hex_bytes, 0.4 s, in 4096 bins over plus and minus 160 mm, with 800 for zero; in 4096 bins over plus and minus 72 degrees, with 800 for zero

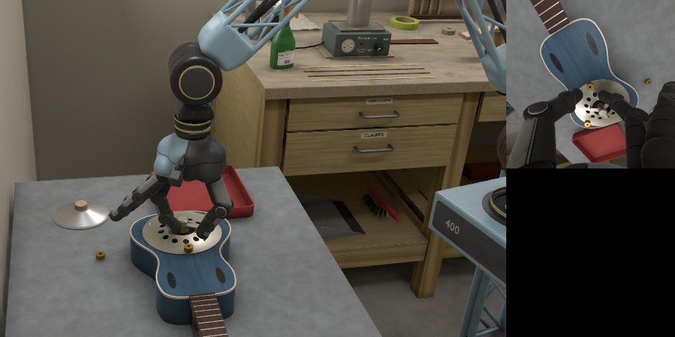R -67 665 1049, -1 100 -1, -97 0 25, 27, tips 0 -26 176, 30 123 159, 0 24 178, -30 121 160. Camera 780, 3 46 89, 100 -7 0

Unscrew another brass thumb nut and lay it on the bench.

80780187D800800800DE88008227FA8007F280D8007D87F48008137EC
